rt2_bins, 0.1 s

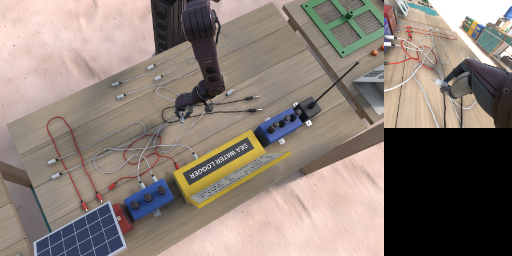R 228 -520 82, 14 -34 -93, -93 -37 -1, 3, tips 13 28 104, 14 50 105, 5 38 52, -9 35 47, -18 35 42. Base. Camera 416 -901 1231, -11 30 -95, 86 50 6

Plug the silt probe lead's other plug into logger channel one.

0 142 135 127 132 118 145 255 128 128 128 128 128 128 128 128 128 128 128 128 128 128 128 128 128 128
